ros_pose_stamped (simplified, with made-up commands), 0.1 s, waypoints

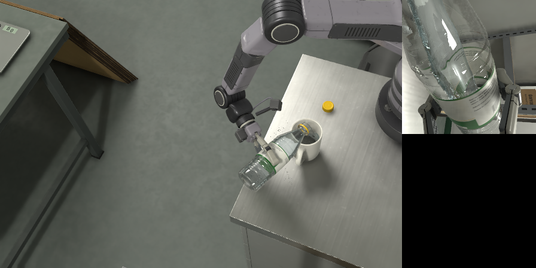R 390 -178 119, 37 90 -25, 4 25 97, 58. Camera 825 152 1230, -31 -40 -86, -64 76 -12
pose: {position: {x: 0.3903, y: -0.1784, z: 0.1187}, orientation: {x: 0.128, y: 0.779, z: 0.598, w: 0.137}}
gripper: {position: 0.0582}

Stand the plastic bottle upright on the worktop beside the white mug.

pose: {position: {x: 0.3904, y: -0.1782, z: 0.1007}, orientation: {x: 0.184, y: 0.781, z: 0.593, w: 0.064}}
gripper: {position: 0.0530}
